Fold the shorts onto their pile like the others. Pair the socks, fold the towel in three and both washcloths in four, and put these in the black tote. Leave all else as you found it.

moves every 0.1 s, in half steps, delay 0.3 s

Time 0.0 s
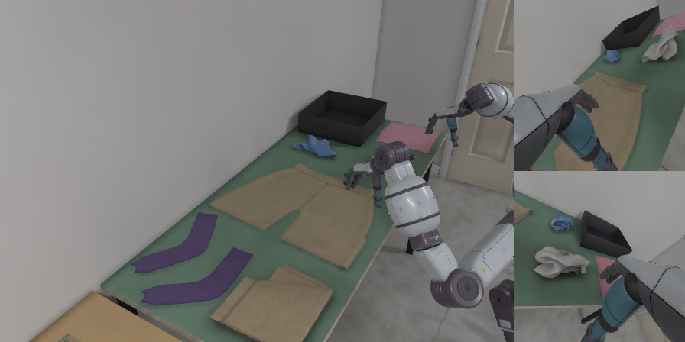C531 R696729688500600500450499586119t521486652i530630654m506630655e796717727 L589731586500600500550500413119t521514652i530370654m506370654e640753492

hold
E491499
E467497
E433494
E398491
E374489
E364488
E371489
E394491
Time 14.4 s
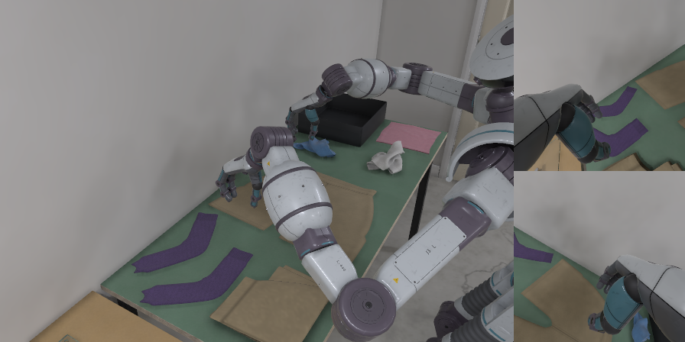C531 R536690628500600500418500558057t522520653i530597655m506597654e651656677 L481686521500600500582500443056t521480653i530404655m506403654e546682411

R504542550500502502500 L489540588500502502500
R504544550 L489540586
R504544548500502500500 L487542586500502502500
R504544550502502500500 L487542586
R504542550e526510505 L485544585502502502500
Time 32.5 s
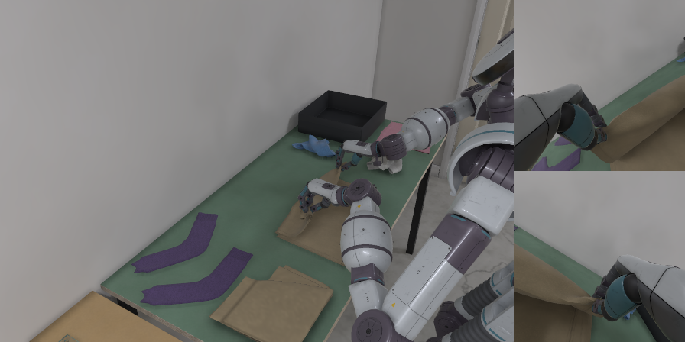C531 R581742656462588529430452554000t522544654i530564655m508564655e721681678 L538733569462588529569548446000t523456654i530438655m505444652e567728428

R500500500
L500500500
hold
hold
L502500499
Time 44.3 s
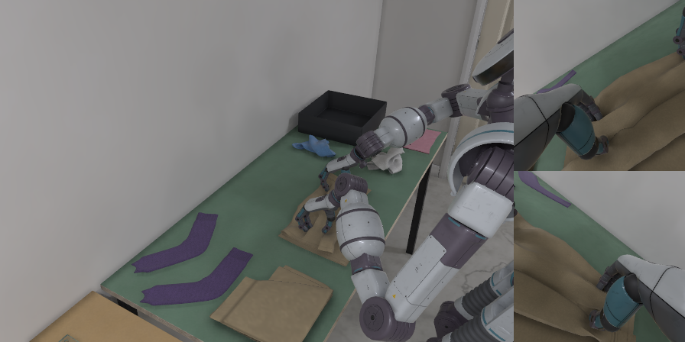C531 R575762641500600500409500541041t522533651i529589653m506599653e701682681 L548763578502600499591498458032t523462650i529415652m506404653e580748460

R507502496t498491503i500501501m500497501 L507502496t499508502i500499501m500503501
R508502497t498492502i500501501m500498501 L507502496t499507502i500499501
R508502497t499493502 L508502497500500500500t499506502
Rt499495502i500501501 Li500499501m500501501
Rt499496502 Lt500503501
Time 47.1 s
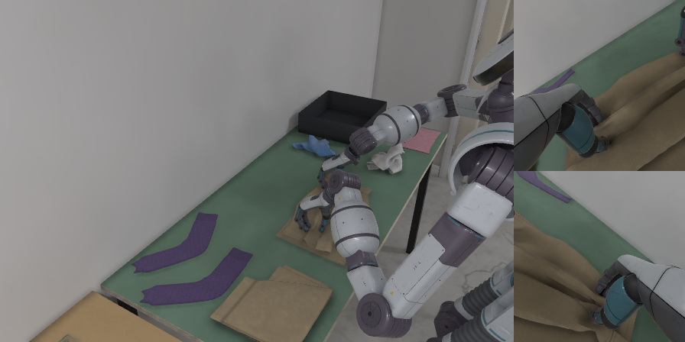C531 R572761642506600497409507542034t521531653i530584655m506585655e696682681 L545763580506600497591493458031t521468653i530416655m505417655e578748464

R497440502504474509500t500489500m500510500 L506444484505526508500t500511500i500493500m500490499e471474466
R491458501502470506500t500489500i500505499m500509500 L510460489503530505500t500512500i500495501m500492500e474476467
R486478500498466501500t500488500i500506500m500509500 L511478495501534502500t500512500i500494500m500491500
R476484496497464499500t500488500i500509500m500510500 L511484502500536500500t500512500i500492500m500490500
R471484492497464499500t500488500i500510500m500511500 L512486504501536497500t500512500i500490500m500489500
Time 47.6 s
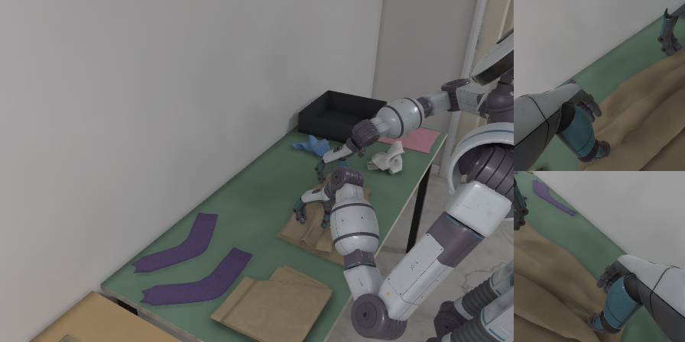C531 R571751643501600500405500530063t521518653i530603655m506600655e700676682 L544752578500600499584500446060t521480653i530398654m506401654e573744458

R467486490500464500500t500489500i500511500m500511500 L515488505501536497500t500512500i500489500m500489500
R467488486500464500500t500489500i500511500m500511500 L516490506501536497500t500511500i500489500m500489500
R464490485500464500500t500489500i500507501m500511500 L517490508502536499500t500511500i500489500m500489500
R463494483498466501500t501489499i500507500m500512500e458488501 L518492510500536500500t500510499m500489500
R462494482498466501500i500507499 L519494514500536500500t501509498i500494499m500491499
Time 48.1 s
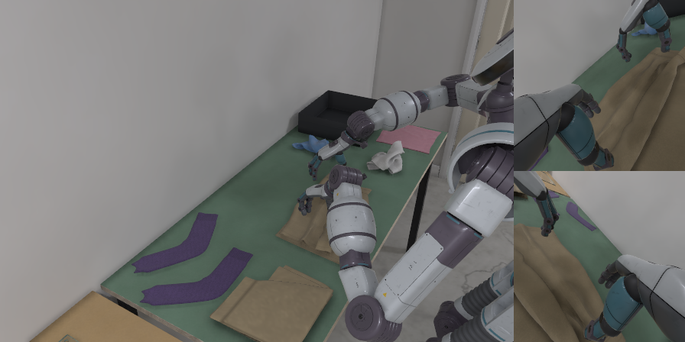C531 R566746642500600500400500499095t521500654i530615655m506615655e697672684 L548748578499600500564500423092t521498654i530386655m506386655e567738452

R464496481498464501500t500496499 L518496517501538497500i500495499m500494500
R464498478499464498500 L519498519501538497500
R467500478499464498500 L516498518501536497500t500501500
R469500477498466497500 L516498521502536499500
R470502479495466496500 L517500522500536500500
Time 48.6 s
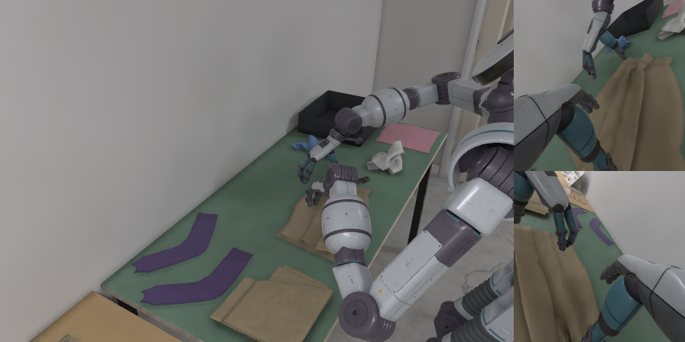C531 R557744637500600500405500469119t522487652i530628654m506630655e687670684 L552746581499600500537500407119t522513652i530373654m506371654e562733450

R469504477494466494500 L520504528500536504500
R468508476494466494500e438512485 L519506533502534506500
R467512474494466494500e433514481 L522508538503534508500
R467512471494464494500e431516478 L523508543501534509500
R466514469493464493500e429520474 L526512548501534509500
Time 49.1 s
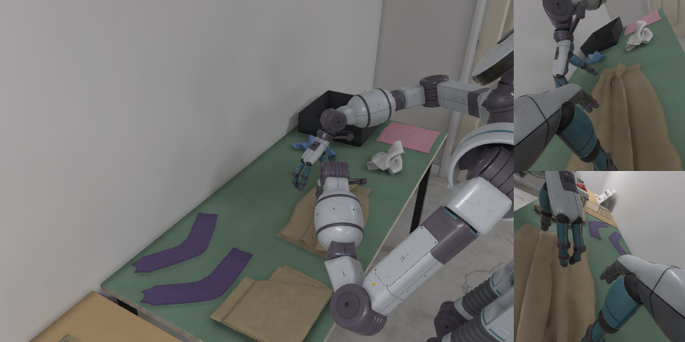C531 R549745632503600498419501442119t521486652i530628654m506630655e674672681 L557746586498600500506500400119t521514652i530370654m506369655e557730454

R469516470494466494500e429522472 L522514550503534508500
R472518471494470494500e436520470 L521514548502532506500
R477514475495474496500e445514474 L518512543502526506500
R482512479497480495500 L517510534500520504500
R489510486498488497500 L511510521502514503500
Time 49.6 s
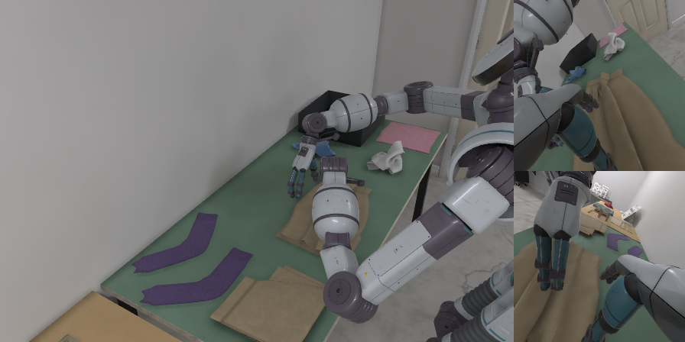C531 R541748625509599495441501420119t521486652i530628654m506631655e656677676 L562748597490599503476500403119t521514652i530370654m506369655e553729465

hold
L501500502
hold
hold
hold
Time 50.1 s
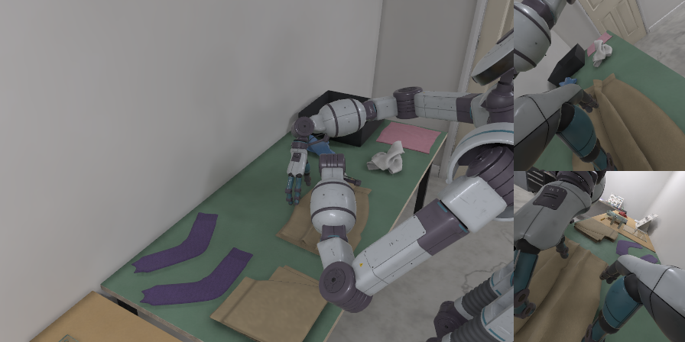C531 R537750620513599493453500412119t521486652i530628654m506631655e647679671 L565751605487599506461500408119t521514652i530370654m506369655e552729472

hold
hold
R498502501
hold
hold
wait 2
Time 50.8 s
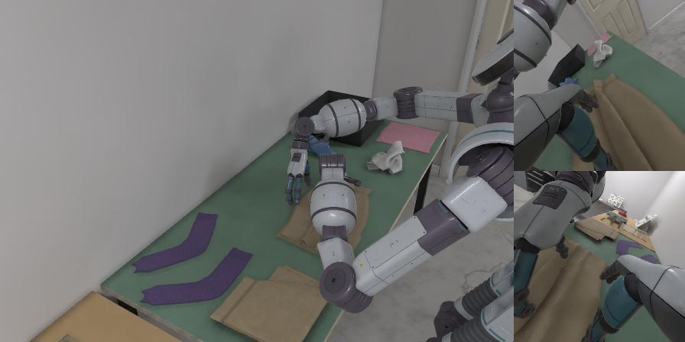C531 R537750620513599493453500412119t521486652i530628654m506631655e647679671 L565750605487599506461500408119t521514652i530370654m506369655e552729472

Lt500503499i500495498m500499499
Lt499513494i500485492m500491494
Lt498521488i499478485m500485489
Lt501526482i500476481m500475482
Lt499518485i500484485m500483486
Lt500510490i500490490m500488490
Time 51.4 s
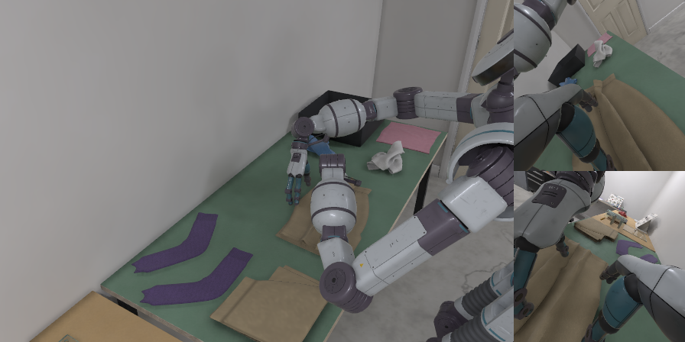C531 R537751620513599493453500412119t521486652i530628654m506631655e647679671 L565751605487599506461500408119t521521649i530362650m506365652e552729472

Lt500504494m500493493
Lt501502497
hold
Rt500499499i500504498m500500499
Rt500491496i500513494m500506496
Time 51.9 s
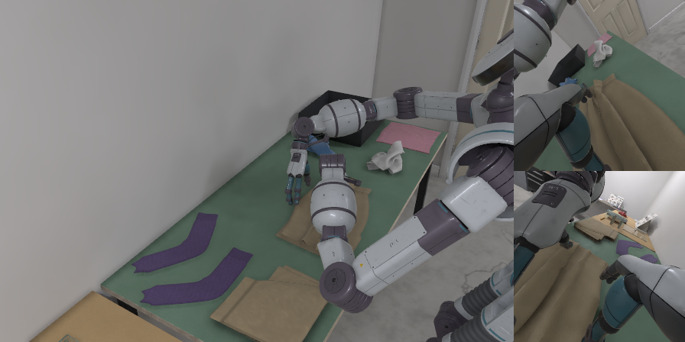C531 R537751620513599493453500412119t521486652i530628654m506631655e647679671 L565750605487599506461500408119t521544631i530340631m506342633e552729472

Rt499481490i500522487m500512491
Rt501474483i500528480m500523484
Rt500478484i500522482m500523482
Rt499487488i500512488
Rt499491492i500506494m500509492
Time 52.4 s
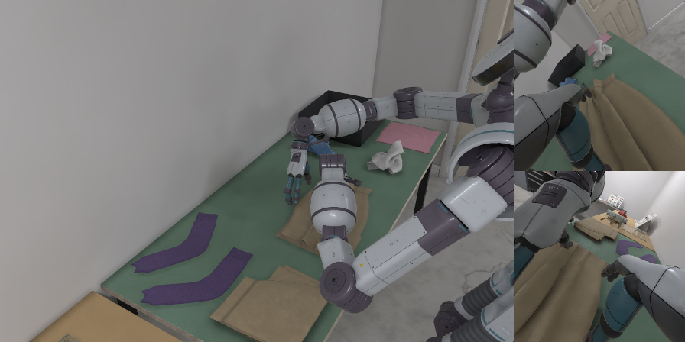C531 R537751620513599493453500412119t521473646i530642648m506638649e647679671 L565751605487599506461500408119t521544630i530340631m506340631e552729472

Rt500498496i500502497
Rt501499498
hold
R502504499 L500504500
R507518496501500502500 L500520500499500498500
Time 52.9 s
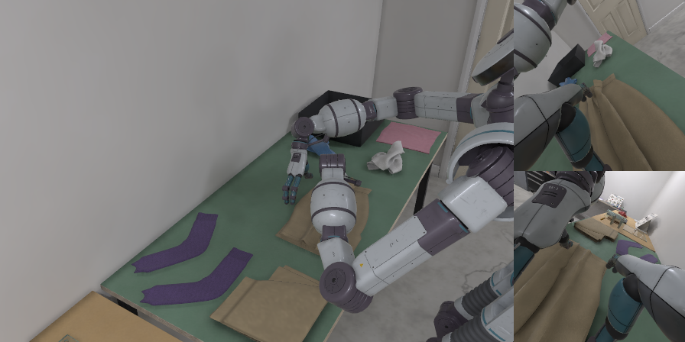C531 R537751620513599493453500412119t521456630i530660631m506660632e647679671 L565751605487599506461500408119t521544630i530340631m506340631e552729472

R515532493502500503500 L500536500498500497500
R518542491502498506500 L500546500497500495500
R516540492502500506500 L498546501497500495500
R517542489502500506500 L498544501500500496500
R515538490 L498540501500500496500
R508524495 L500526500
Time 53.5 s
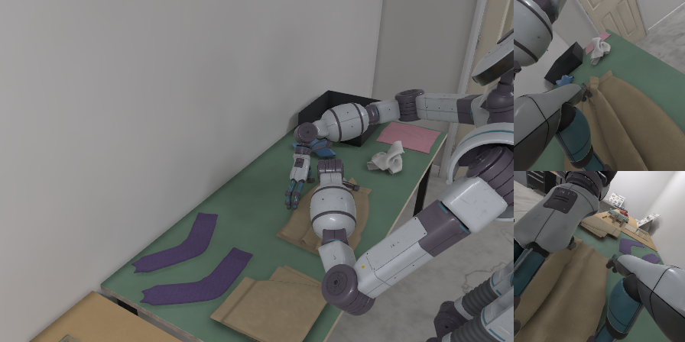C531 R539757619510599494454500411119t522456630i530660631m506660632e649682671 L565758605490599504461500408119t521544630i530340631m506340631e554730471

R503508498501500502500e501496502
hold
hold
hold
hold
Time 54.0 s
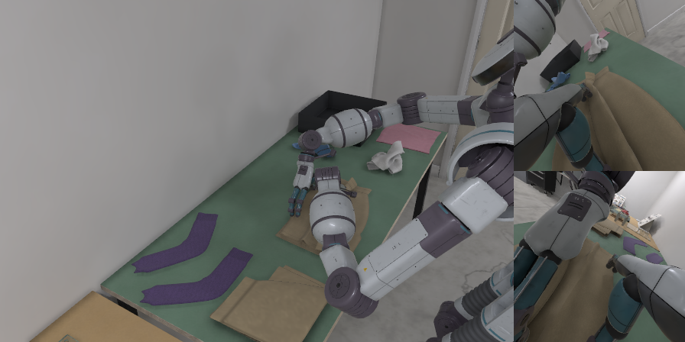C531 R542763617507600496454499411119t522456630i530660631m506660632e652685671 L565764605492600504461500408119t521544630i530340631m506340631e556732471

R500508500 L500508500
R500516500 L500516500
R500524500 L500522500
R498520501 L498518501
L500512500
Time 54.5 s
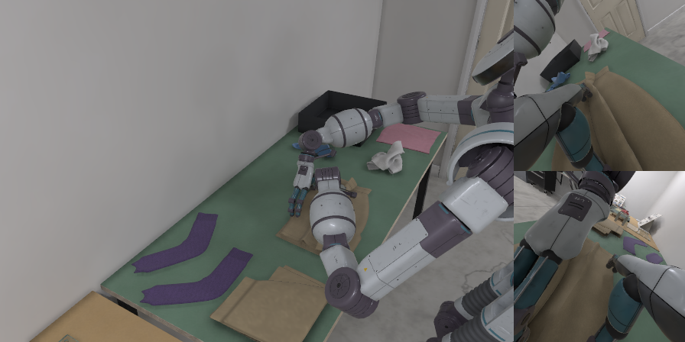C531 R542764617507600496454499411119t522456630i530660631m506660632e652685671 L565765605492600504461500408119t521544630i530340631m506340631e556732470

R500504500
hold
hold
hold
hold
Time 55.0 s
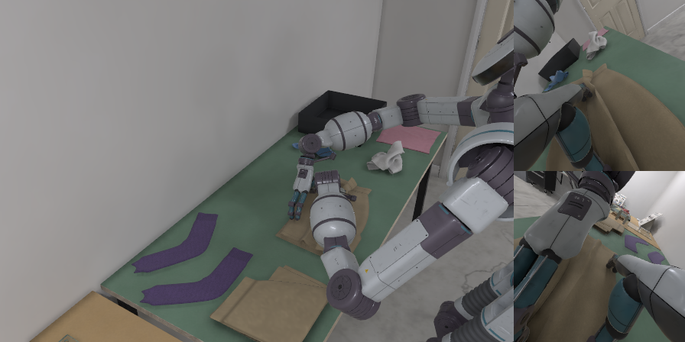C531 R542767617507600496454499411119t522456630i530660631m506660632e652687670 L565768605492600504461500408119t521544630i530340630m506340631e557733470

R500504500 L500504500
R500506500 L500506500
L500508500
Li501501500
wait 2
R500506500
R500508500 Li500501501
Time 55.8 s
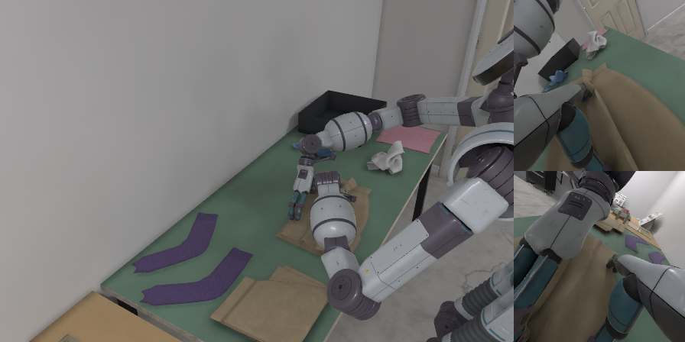C531 R542768617507600496454499411119t521455630i530660631m506660632e652687670 L566769605492600504461500408119t521545630i530340630m506340631e557733470

hold
hold
R500508500 Lt501500500i501501502
R500510500t500501500
R500512500
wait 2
L501504497
L505504497
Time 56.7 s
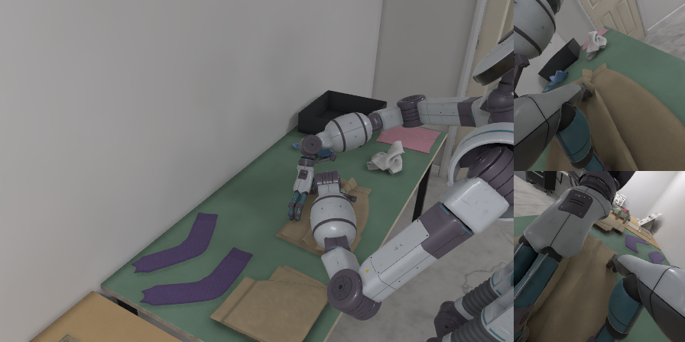C531 R542768617507600496453499412119t521455629i530660631m506661631e652688670 L566769605492600504461500408119t521545630i530340631m506340631e557733470

Rm500499501 L508506495i501502500
Rt500501501 L513506491
L517504489
L520504490
Rt500502501 L520504490i501501501
L520504490
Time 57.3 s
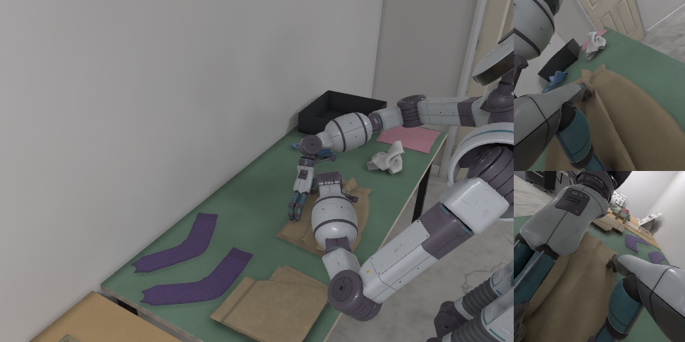C531 R542768617507600496453499412119t521455629i530660631m506661631e652688670 L567769604492600504461500408119t521545630i530340630m506340631e558734469

Rm499499502 L520504490
L520504490t503499501i501501502
Rt500502501 L520504490
L521506489
L520506487
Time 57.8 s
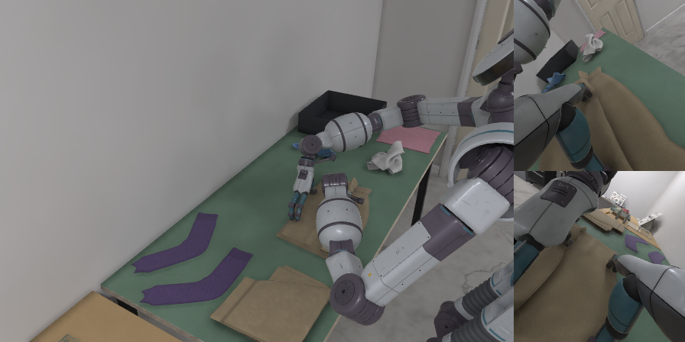C531 R542768617507600496453499412119t521455630i530660631m506661631e652688670 L572769601492600504461500408119t520545630i530341630m506340631e559735466

L520506487
L519506488
L520506490
L518506491
L517506489i501500500
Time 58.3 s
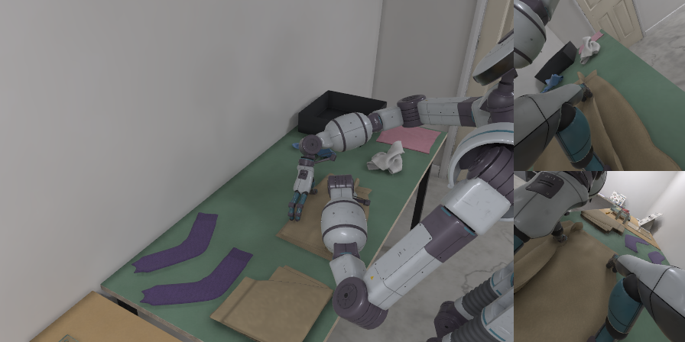C531 R542768617506600496453499412119t521455630i530660631m506661631e652688670 L576769599492600504461500408119t521545630i530340631m506340631e561736464

L513506491t504499501
Rm499498502 L510504494t505499501i499499499m501500501
hold
hold
Rt500502502 L500506500m501501501
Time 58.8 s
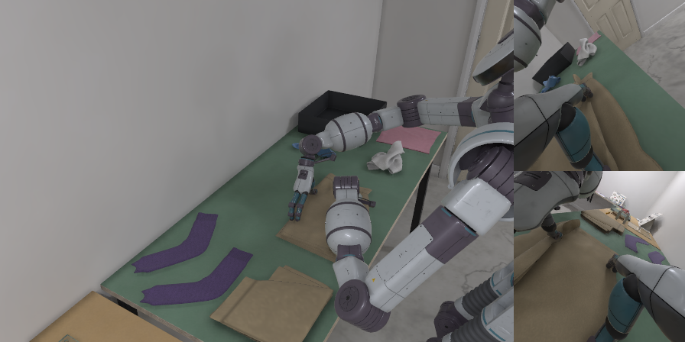C531 R542768617506600496454499411119t521455630i530660631m506661631e652688670 L580769596491600503461500408119t520545630i531341632m505339631e562736462

Rm499498501
hold
hold
Rm499498501 Lt502499501
Rt500503502 L503506498
L507506496
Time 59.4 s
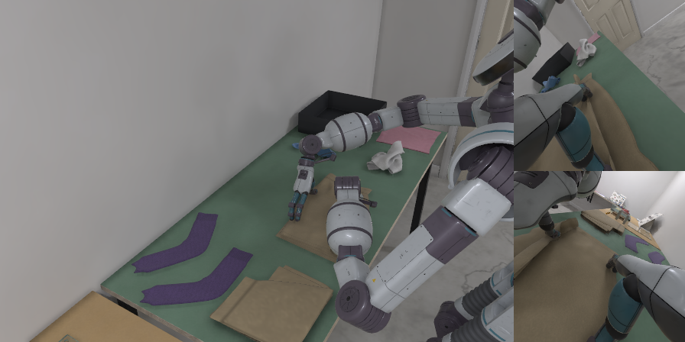C531 R542768617506600496454499411119t522455629i530660631m506660631e652688670 L581769596491600503461500408119t522545630i530340631m506339631e562736462

L513506494t501499501
L515506493m500502501
L518506491
Rm499498502 L520506490m500502500
Rt499503502 L521506489t503498501
Rm499497502 L521506489m501501500
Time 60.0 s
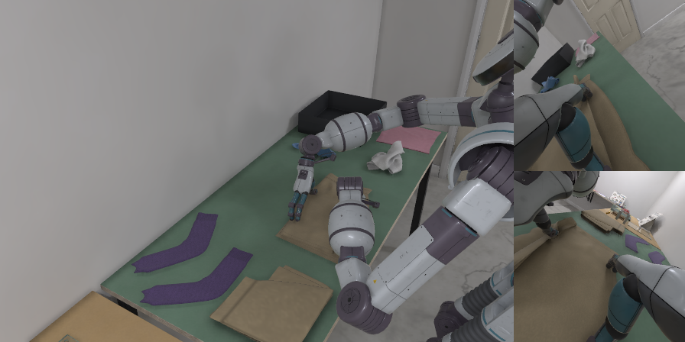C531 R542768617507600496454499411119t522455630i530660631m506661631e652688670 L583769595491600503461500408119t521545630i530340631m506339632e563737461

L519504488
Rm499497502 L519504488
L517504489
L518504491
L518504491t501501499m501500500
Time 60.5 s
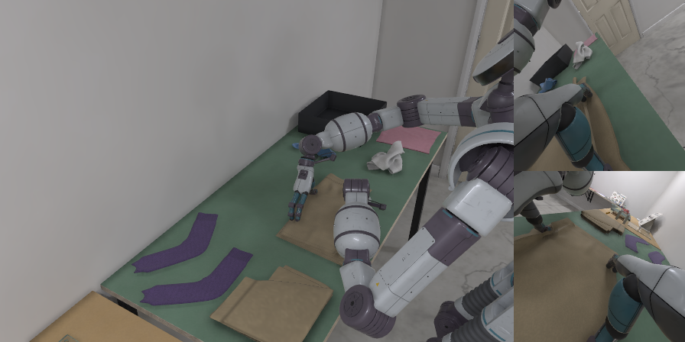C531 R542768617507600496454499411119t521455630i530660631m506660631e652688670 L588769592491600503461500408119t523543631i530340631m506340631e565738459

Rm499497503 L517502489m500499500
L517502489t501501499
L515502490t501501499
L515502490
L514502489
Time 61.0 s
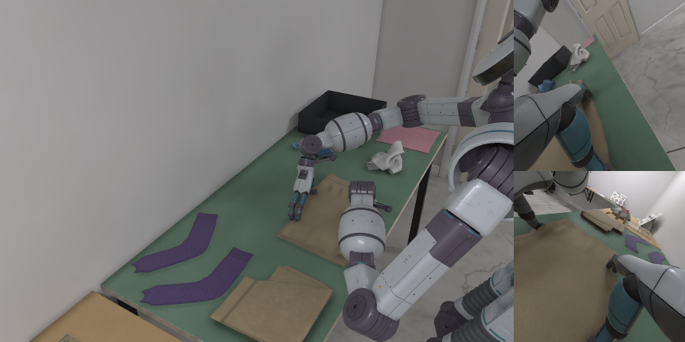C531 R542768617507600496454499411119t521455630i530660631m506661631e652688670 L593769589492600503461500408119t522543631i530340631m506340631e567739457

L514500489t500501499
L515496490t499501499
L513492491
Rm499497502 L512492492
L507494493
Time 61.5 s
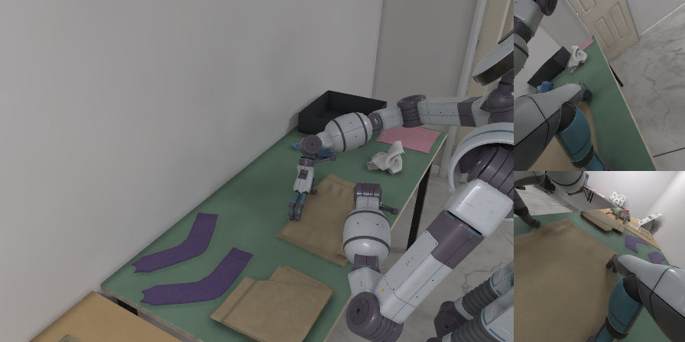C531 R542768617506600495454499411119t521455630i530660631m506661632e652688670 L597769587492600504461500408119t522544630i530340631m506340631e568740454

Rm500497501 L507496496
hold
L500500500
Rm499497502
hold
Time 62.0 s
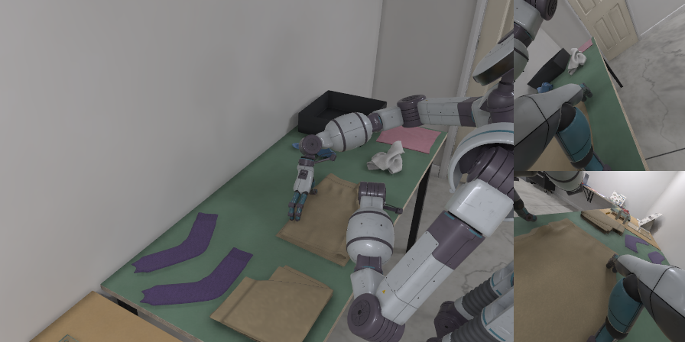C531 R542768617506600495454499411119t521455630i530660631m506660631e652688670 L599767585492600504461500408119t521544630i530340631m506340631e569740453

hold
L496482498
L494462494
L492448491
L494450490
L494450490
L495454492
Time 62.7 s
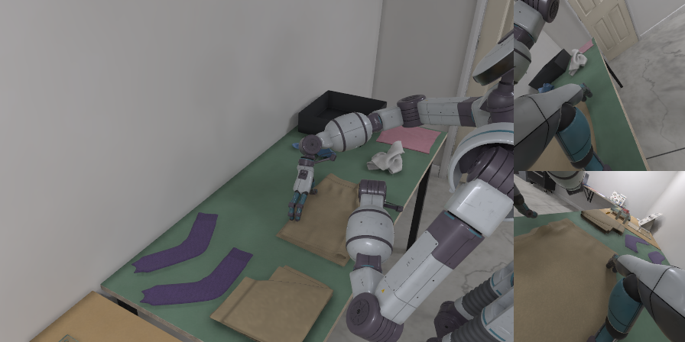C531 R542768617507600496454499411119t521456630i530660631m506660631e652688670 L599764584492600504461500408119t521544630i530340631m506340631e568739453

L494470494
hold
hold
Rt499503502
hold
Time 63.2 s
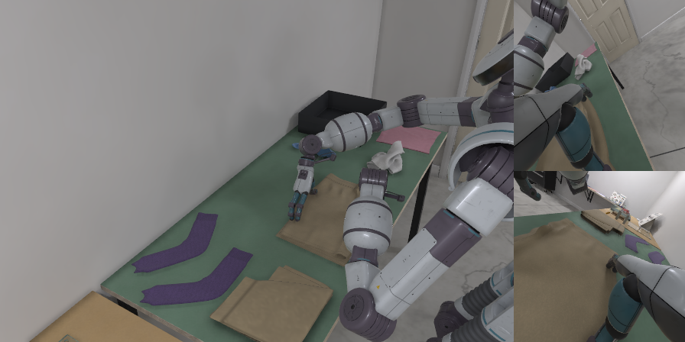C531 R542768617507600496454499411119t521455630i530660631m506660631e652688670 L598752582492600504461501408119t521544630i530340631m506340631e563736454

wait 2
L497500502
hold
Rm499496503
L498502501
Rt499502502
hold
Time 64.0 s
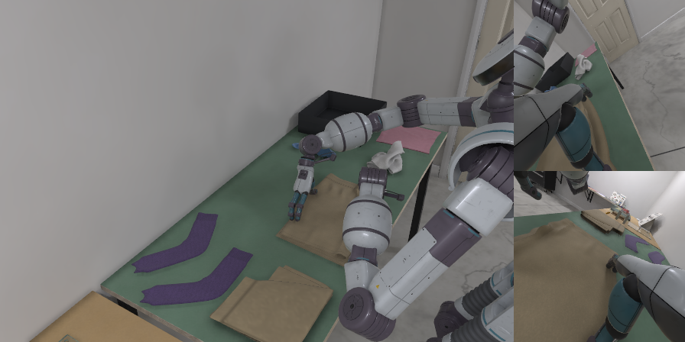C531 R542768617507600496454499411119t521455630i530660631m506660631e652688670 L597752582492600504461500408119t521544630i530340631m506340631e563736455

R501506502 L497502507
R502496503t499503502 L494500516
R504482507 L489500531
R505466511m500498501 L485500543
R507458515t501500500m501501499e509474513 L484502553
R511462517t501498499m501503498e511474514 L481500560
R513476520499502498500 L480500565
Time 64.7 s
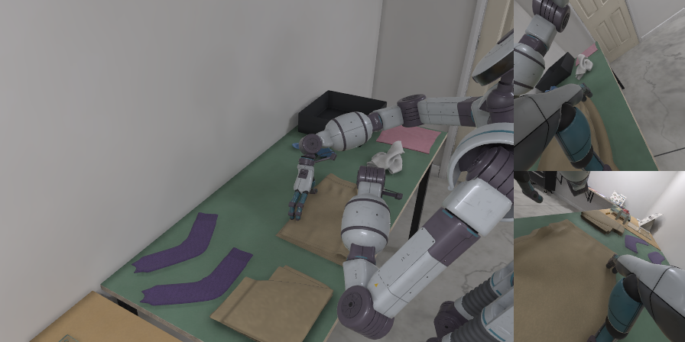C531 R542767617507600496454499411119t520457631i530660631m505658634e653687670 L596752585492600504461500408119t521544630i530340631m506340631e563736457

R516492525499504498500t500498499 L478500566
R518500529500506500500t500499499m500501499 L478502566
R521500532500506500500 L478502566500502500500
R524500534500506500500 L480504565500506500500
R526500540500506500500 L479510563501508502500
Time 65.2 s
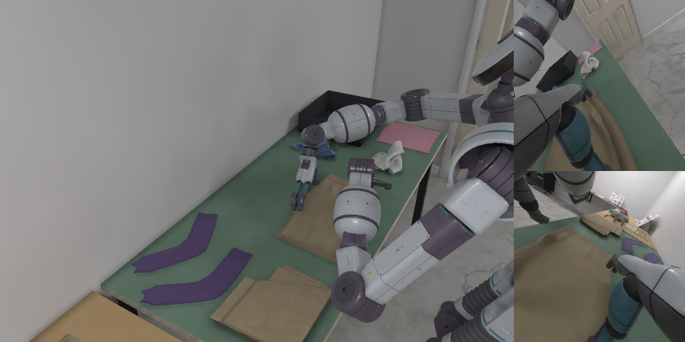C531 R545759622507600495452499412119t521456630i530660631m506660632e656683674 L591752600492600503461500408119t521544630i530340631m506340631e561736472

R530502543500508500500e537490514 L481516562501508502500
R531502549500508500500e539488516 L481520562501506502500
R531500549500506500500 L481520560502506499500
R532502546499506498500 L484522556502506499500
R526500540 L485518547503506501500
